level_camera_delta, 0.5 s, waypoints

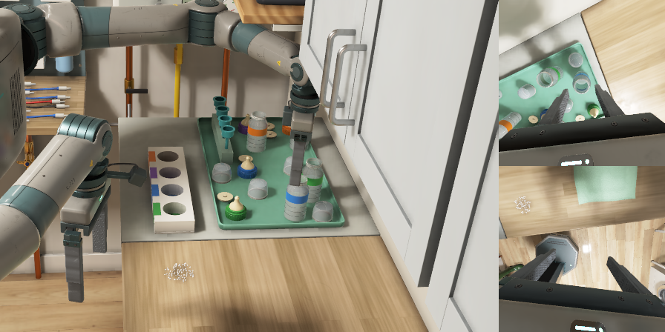R -212 870 1094, 0 100 0, -12 0 -99, 128. L 180 927 1569, 0 100 0, -12 0 -99, 65. Base. Camera 1052, 4 51 86, 100 -8 0

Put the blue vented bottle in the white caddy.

R499500500 L509558498500500499500 B500500500
